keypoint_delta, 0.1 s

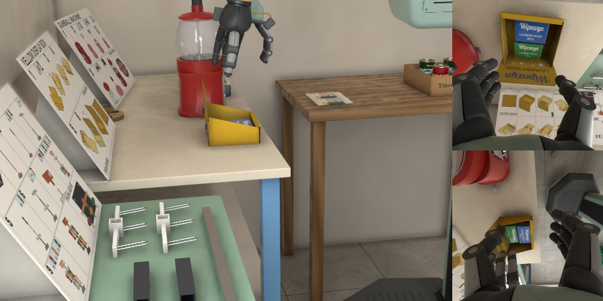R 42 282 1658, -3 100 -1, 100 3 8, 79, tips 0 -49 145, 23 47 147, 0 48 147, -23 48 147. L -8 281 1527, -22 97 -1, 9 1 -100, 98, tips 0 59 145, 23 -57 146, 0 -57 147, -23 -57 147. Base. Camera 460, -1 31 95, 100 3 0

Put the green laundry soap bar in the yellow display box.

done
